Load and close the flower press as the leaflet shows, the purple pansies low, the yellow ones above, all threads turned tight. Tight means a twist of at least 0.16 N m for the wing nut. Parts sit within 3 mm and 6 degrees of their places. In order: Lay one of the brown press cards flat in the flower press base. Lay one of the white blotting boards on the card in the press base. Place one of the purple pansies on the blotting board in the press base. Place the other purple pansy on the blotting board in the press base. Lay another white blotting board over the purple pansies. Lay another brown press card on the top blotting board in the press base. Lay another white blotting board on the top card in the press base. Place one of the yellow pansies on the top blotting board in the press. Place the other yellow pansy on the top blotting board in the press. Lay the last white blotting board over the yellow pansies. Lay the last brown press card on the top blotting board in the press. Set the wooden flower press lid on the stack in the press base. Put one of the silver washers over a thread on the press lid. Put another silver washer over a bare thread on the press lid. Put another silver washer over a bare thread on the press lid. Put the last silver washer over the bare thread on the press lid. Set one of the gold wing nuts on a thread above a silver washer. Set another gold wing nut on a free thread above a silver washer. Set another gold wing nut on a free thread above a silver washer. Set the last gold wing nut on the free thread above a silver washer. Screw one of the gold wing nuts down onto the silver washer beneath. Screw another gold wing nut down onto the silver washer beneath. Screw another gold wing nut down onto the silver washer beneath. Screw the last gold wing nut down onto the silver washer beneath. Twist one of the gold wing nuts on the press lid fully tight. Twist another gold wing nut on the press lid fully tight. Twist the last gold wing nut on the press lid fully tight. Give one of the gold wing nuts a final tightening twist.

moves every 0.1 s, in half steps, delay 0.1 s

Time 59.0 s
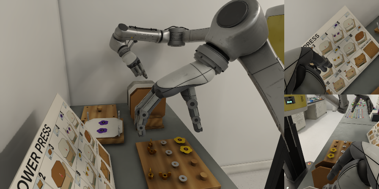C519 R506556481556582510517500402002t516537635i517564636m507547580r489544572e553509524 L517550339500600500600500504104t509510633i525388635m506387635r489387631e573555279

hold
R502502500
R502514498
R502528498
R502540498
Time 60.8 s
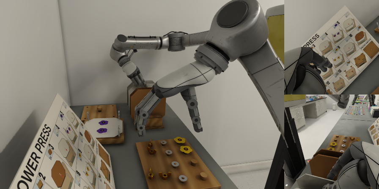C519 R506569481556582510517500402002t516537635i517564636m507547580r489544572e553516523 L517550339500600500600500504104t509510633i525388635m506387635r489387631e573555279

hold
Rt501503500i500498500
Rt501506500i500495500
Rt501506500i500495500
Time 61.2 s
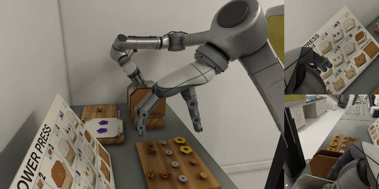C519 R506568481556582510517500402000t517539635i517562636m507547580r489544572e553516523 L517550339500600500600500504104t509510633i525388635m506387635r489387631e573555279

Rt501506500i501494500
R502496498t500502500
R502482498t501507497i501492497m500500499r500500499e494488496
R502462500t501513495i502487495m500500497r500500497e492478499
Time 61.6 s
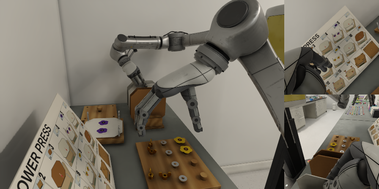C519 R506567481557582510517500402000t517543635i518558636m507547580r489544571e553515523 L517550339500600500600500504104t509510633i525388635m506387635r489387631e573555279

R506438500t502517493i503485493m500500496e500470506
R512420499t502516494r500500497e503462510
R528404504t501516494m500500497r500500497
R545400507t501515495m500500497r500500497
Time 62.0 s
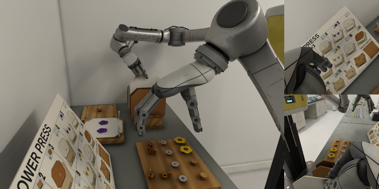C519 R509552481556582510517500402000t518545634i519557635m507547575r489544567e555506527 L517550339500600500600500504104t509510633i525388635m506387635r489387631e573556279

R555398506t501515495m500500497r500500497
R554400500t501515495m500500497r500501497
R553402482t502515495m500500497r500501497
R551408460t502515495i501484494m500500497r500501497
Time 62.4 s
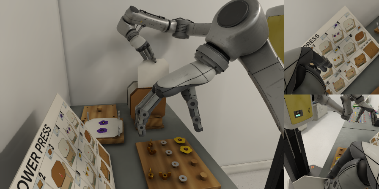C519 R519531481556583510517500402000t518545634i519558635m507547571r489544563e563496533 L517550339500600500600500504104t509510633i525388635m506387635r489387631e573556279

R545424433t502514494m500501497e500464498
R534442411500500498500e483474485
R521458396500496500500t502515494m500501498r500501499
R510468389502494504500
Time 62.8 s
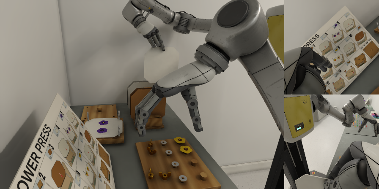C519 R526518464555582512519501402000t518544634i518557636m507548568r489545561e561490531 L517550339500600500600500504104t509510633i525388635m506387635r489387631e573555279

R494478388507488512500
R478482393511482517500
R467488406516476521500e421482409
R460494423516474523500e431478411
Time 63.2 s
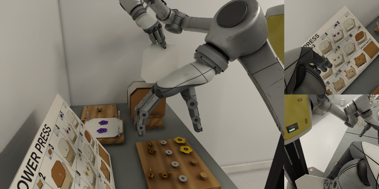C519 R521515443544586525531512406000t518544634i518557636m507548567r489546561e545488516 L517550339500600500600500504104t509510633i525388635m506387635r489387631e573556279

R460502441516474525500e444488420
R461510453516474525500e455480425
R463522465518474525500e467464434
R464528471518474525500e476458442
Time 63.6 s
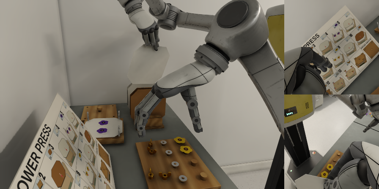C519 R512517433523588542544529415000t518544634i518557636m507548567r489546561e536483501 L517550339500600500600500504104t509510633i525388635m506387635r489387631e573556279

R466536478516474525500e483468453
R469544484516472525500e485476457
R471552492516472525500e488492467
R474556498516472527500
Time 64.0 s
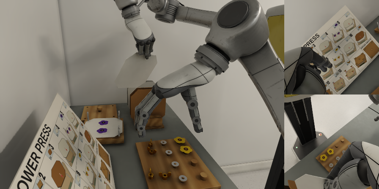C519 R504526430499583555553547430000t518544634i518557636m507548567r489546561e533477492 L517550339500600500600500504104t509510633i525388635m506387635r489387631e573556279

R476562504516474525500
R476564506518474525500
R478566508518472525500
R478566508516472525500
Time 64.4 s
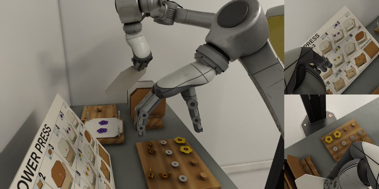C519 R497539431474573563555565447000t518544634i518557636m507548567r489546561e530482489 L517550339500600500600500504104t509510633i525388635m506387635r489387631e573556279

R478566508516472525500
R478566508518474525500
R478566508518474523500
R477568510516472523500e493536488
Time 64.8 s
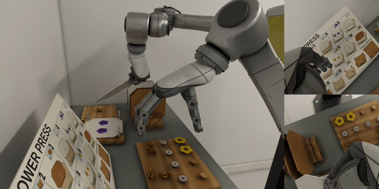C519 R491553432451559564551579467000t518544634i518557636m507548567r489546561e529490486 L517550339500600500600500504104t509510633i525388635m506387635r489387631e573556279

R477568510516472525500e496536494
R479568512516472525500e495540492 Le500500498
R477570512518472525500
R475570512518472523500
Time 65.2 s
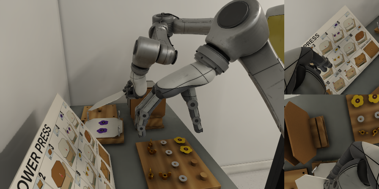C519 R484566434430541559541590486000t518544634i518557636m507548567r489546561e528497485 L517550339500600500600500504104t509510633i525388635m506387635r489387631e573555279

R477566512516474521500
R481558511513478519500
R487544509509484515500
R492530507507488510500
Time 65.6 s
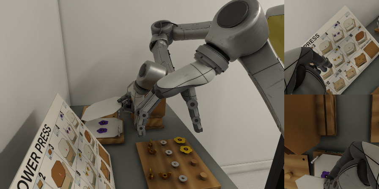C519 R479577435417525550530595501000t518544634i518557636m507548567r489546561e528505483 L517550339500600500600500504104t509510633i525388635m506387635r489387631e573555279

R498514504
R502504502500498502500
hold
hold
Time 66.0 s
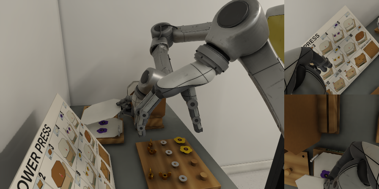C519 R478579435415523548528596503000t518544634i518557636m507548567r489546561e528507483 L517550339500600500600500504104t509510633i525388635m506387635r489387631e573555279

hold
hold
R500500504
hold
hold
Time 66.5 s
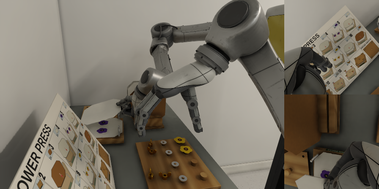C519 R478580436415523548528596503000t518544634i518557636m507548567r489546561e528507483 L517550339500600500600500504104t509510633i525388635m506387635r489387631e573555279

R502498502
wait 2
R502504504496500500500
R502512506492500503500
R502530506490500505500
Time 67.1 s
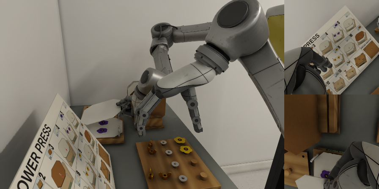C519 R478580436415523548527596502000t518544634i518557636m507548567r489546561e528508485 L517550339500600500600500504104t509510633i525388635m506387635r489387631e573555279

R500548506490500507500
R500560504495500508500
R504562502497500510500
R506552500497500512500
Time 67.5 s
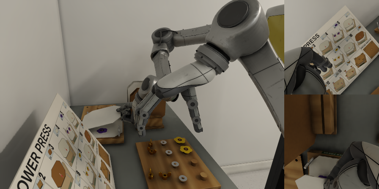C519 R478591437415521547522597497000t518544634i518557636m507548567r489546561e530517485 L517550339500600500600500504104t509510633i525388635m506387635r489387631e573555279

R506538500497498514500
R506524502499498512500
R506518502499500510500
R504508500
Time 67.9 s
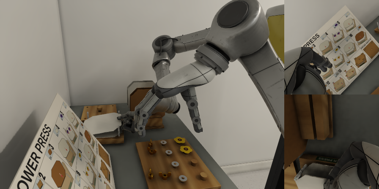C519 R478598437413514547514599495000t518544634i518557636m507548567r489546561e531523484 L517550339500600500600500504104t509510633i525388635m506387635r489387631e573555279

hold
R502498502500498500500
Rt502515494r500501499
R502498502500500500500t501511496i502488495r500501500
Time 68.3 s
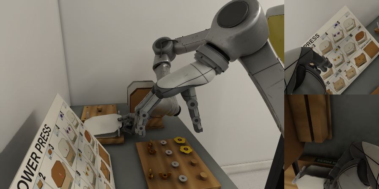C519 R479599437413513547512599495000t518544634i518557636m507548567r489546561e531524484 L517550339500600500600500504104t509510633i525388635m506387635r489387631e573555279

R500496500t501504499i501496499r500500501
R500494500t500500499i500501500r500499501
R500492500t500500499r500499500
R502492502t500499500i500501500
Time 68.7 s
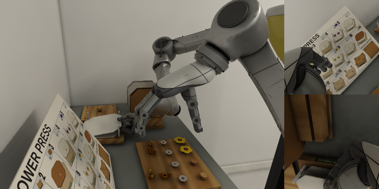C519 R478599437413513547512599495000t517543634i518558636m507548567r489546561e531523484 L517550339500600500600500504104t509510633i525388635m506387635r489387631e573555279

R506494502
R514496503t500498500i500503500
R536498505t499495500i499507499m500499503r500499503e502502506
R557496508i499505500m500499505r500499506e505502512
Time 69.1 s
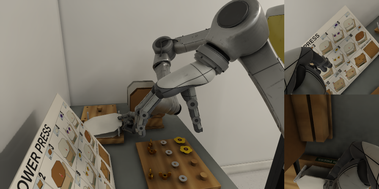C519 R480598437413513547512599495000t517541634i518560636m507548568r489546561e532523485 L517550339500600500600500504104t509510633i525388635m506387635r489387631e573555279

R557480508i499503500m500497506r500499506e503494514
R543462507m500500507r500499506
R524454504m500500505r500499505
R512454501500502500500m500501504
